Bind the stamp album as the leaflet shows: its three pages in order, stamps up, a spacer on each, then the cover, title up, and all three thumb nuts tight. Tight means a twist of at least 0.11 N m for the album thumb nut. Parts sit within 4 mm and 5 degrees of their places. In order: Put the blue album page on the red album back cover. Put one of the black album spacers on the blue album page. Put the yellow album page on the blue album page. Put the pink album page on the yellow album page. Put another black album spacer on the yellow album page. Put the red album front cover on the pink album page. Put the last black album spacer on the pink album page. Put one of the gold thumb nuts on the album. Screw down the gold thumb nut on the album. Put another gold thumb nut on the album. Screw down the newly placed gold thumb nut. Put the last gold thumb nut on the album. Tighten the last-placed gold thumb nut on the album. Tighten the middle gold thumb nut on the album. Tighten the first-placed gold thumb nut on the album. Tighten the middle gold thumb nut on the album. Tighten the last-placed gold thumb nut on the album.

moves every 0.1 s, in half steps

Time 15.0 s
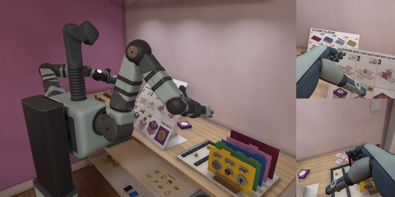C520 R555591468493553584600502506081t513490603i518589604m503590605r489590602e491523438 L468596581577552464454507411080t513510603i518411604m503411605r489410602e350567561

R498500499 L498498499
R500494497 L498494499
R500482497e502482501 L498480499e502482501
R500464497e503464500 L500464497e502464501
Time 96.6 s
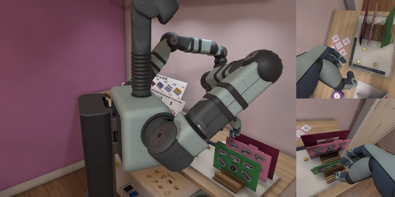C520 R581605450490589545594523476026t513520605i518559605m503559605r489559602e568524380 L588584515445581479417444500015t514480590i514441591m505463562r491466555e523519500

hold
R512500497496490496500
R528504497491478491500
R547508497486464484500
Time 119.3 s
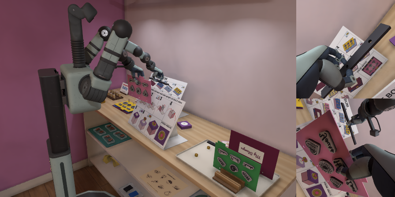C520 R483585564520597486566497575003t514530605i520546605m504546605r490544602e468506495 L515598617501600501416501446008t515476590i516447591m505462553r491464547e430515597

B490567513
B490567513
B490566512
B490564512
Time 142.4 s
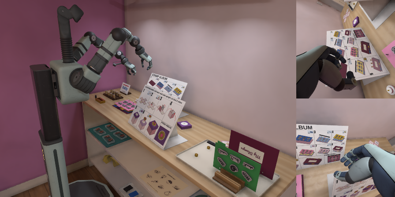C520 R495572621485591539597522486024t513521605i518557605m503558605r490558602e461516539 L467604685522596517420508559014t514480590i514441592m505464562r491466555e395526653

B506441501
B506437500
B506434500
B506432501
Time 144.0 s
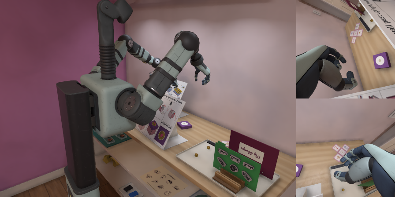C520 R571572527485591539597522487024t513521605i518557605m503558605r490558602e536516448 L543604591522596517419508558014t514480590i514441592m505464562r491466555e468526561

B506435501
B506438501
B506441501
B505445501
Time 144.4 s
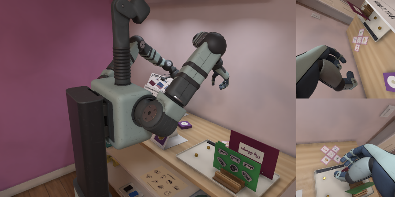C520 R588572507485591539597522487024t513521605i518557605m503558605r490558602e553516428 L559603571522596518419508558014t514480590i514441592m505464562r491466555e485526540

B504449501
B504453500
B504458500
B504463501
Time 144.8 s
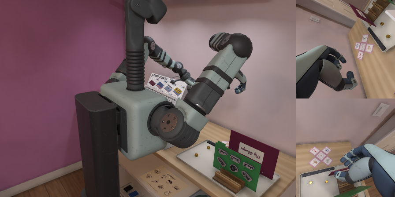C520 R601572491485591539597522487024t513521605i518557605m503558605r490558602e566516412 L572603555522596518419508558014t514480590i514441592m505464562r491466555e497526525

B503467501
B502472500
B502477500
B502483500
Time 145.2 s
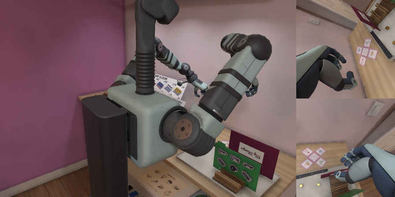C520 R609573482484591539597522488024t513521605i518557605m503558605r490558602e574516403 L580604546522596518419508558014t514480590i514441592m505464562r491466555e505526515

B501488500
B500494500
hold
hold
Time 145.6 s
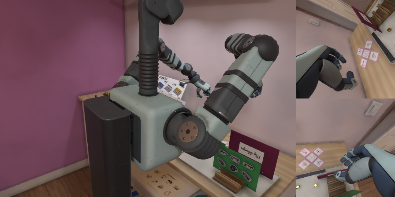C520 R611572480485591539597522488024t513521605i518557605m503558605r490558602e576516400 L582603543522596518419508558014t514480590i514441592m505464562r491466555e507526513

R502512496495492496500
R513530490491482490500
R522548485487472486500
R527560483482464481500
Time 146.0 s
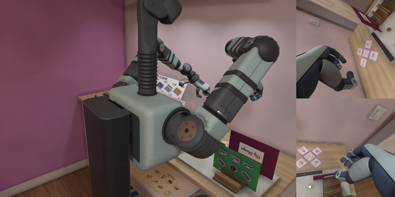C520 R612577479486593534598517495024t513521605i518557605m503558605r490558602e578518400 L581604544522596518419508558014t514480590i514441592m505464562r491466555e507526513

R526566485476460479500
R523568488473458477500
R517570490470458479500
R518572488467458480500
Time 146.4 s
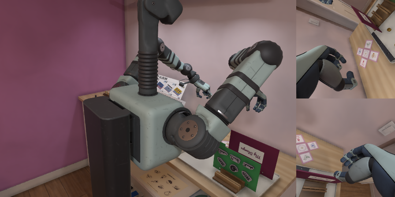C520 R618593476495599510596503526024t513521605i518557605m503558605r490558602e580521402 L581604543522596518419508558014t514480590i514441592m505464562r491466555e507526513

R518574488467458480500
R515572489467460481500
R512570492470464485500
R510566498473470486500
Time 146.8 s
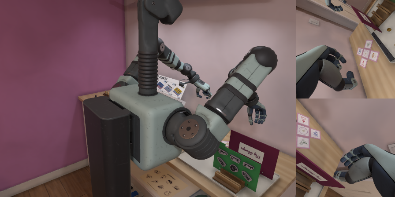C520 R622609473508599486585500553024t513521605i518557605m503558605r490558602e582526409 L581604543522596518419508558014t514480590i514441592m505464562r491466555e507526513

R505556498482482492500
R502542496493492497500
R500522496
hold
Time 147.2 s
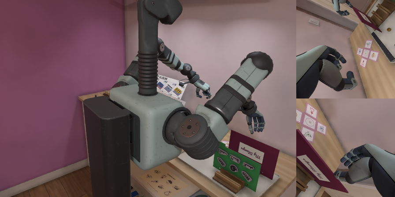C520 R623618473513597479580502560024t513521605i518557605m503558605r490558602e583530413 L581604544522596518419508558014t514480590i514441592m505464562r491466555e507526513

hold
hold
R499516493501500498500e513516501
R499534487502498496500
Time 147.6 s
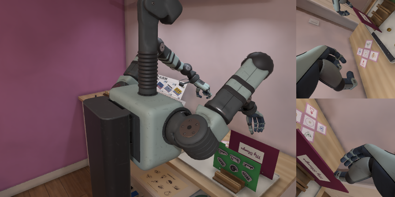C520 R623619473514597479580501560024t513521605i518557605m503558605r490558602e583530413 L581603543522596518419508558014t514480590i514441592m505464562r491466555e507526513

R501546487
R501548492
R497548497
R496546498
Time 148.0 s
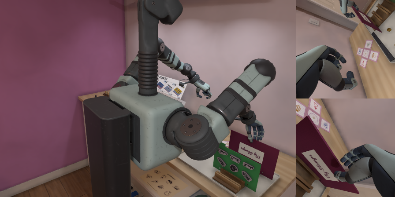C520 R623629471515597480580500561024t513521605i518557605m503558605r490558602e586536415 L581604543522596518419508558014t514480590i514441592m505464562r491466555e507526513

R498542499
R501534498
R500520496
hold
